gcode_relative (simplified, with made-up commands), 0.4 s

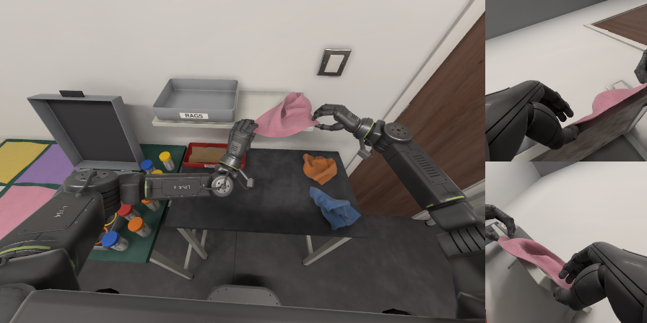R 611 -211 335, 43 69 -58, 31 49 81, 14, tips 13 28 103, 18 53 105, 3 55 105, -10 56 102, -23 58 92. L 568 -8 328, 89 -43 -14, -13 6 -99, 15, tips 13 -27 103, 18 -54 105, 3 -56 105, -11 -56 102, -23 -58 92. Base. Camera 130 3 709, 63 4 -78, 6 -100 0

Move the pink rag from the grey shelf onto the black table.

T1 G91 G1 X0.0 Y0.0 Z0.0 A0.0 B0.0 C0.0 S11.1
T1 M100 (thumb) -0.1 5.0 -1.5
T1 M100 (index) 0.0 -3.5 -0.8
T1 M100 (middle) 0.0 -1.1 -0.7
T1 M100 (ring) 0.0 -4.4 0.1
T1 M100 (little) 0.0 -4.4 0.0
T2 G91 G1 X0.0 Y0.0 Z0.0 A0.0 B0.0 C0.0 S8.4
T2 M100 (thumb) 0.2 -2.2 -0.1
T2 M100 (index) 0.0 1.4 0.2
T2 M100 (middle) 0.0 2.1 -0.2
T2 M100 (ring) 0.0 3.2 0.1
T2 M100 (little) 0.0 3.5 0.0
